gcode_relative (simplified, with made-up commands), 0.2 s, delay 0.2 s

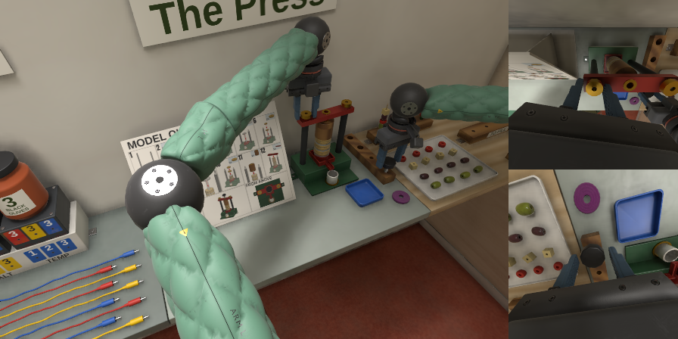R 747 -310 75, 0 0 -100, 0 100 0, 56. L 873 -84 238, 0 0 -100, -23 -97 0, 37. Base. Camera 238 300 725, 69 -24 -69, -38 -92 -6

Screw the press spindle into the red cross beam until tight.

T1 G91 G1 X0.4 Y0.6 Z-0.4
T2 G91 G1 X-0.5 Y-0.1 Z0.1 A0.0 B0.0 C23.6 S37.2
